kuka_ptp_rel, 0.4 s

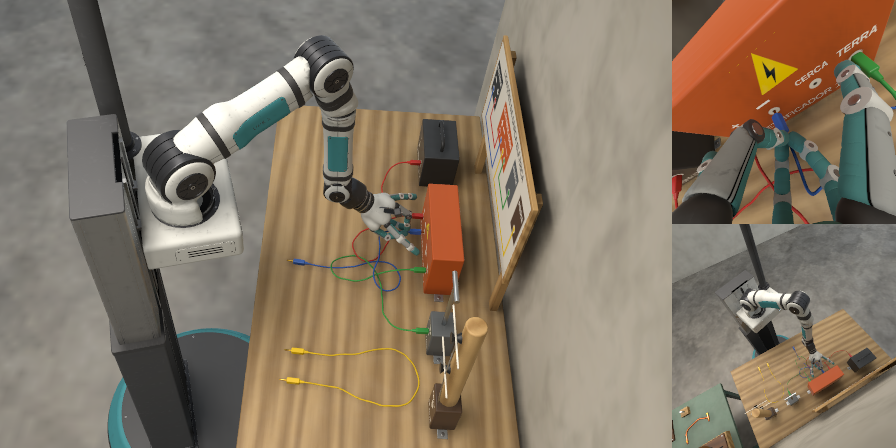R joints -19 64 113 -144 47 -2, 619 77 75, 74 -21 -65, -62 17 -76, 0, tips 0 -3 140, 89 -29 145, 8 6 143, -8 7 144, -94 -30 144. Torso joints 874. Base. Camera 85 -1006 1600, 18 59 -79, 97 -24 5

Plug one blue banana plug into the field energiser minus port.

PTP_REL {A1 0.82, A2 -0.14, A3 -1.11, A4 -0.18, A5 -1.07, A6 -0.93}
GRIP(0.0)
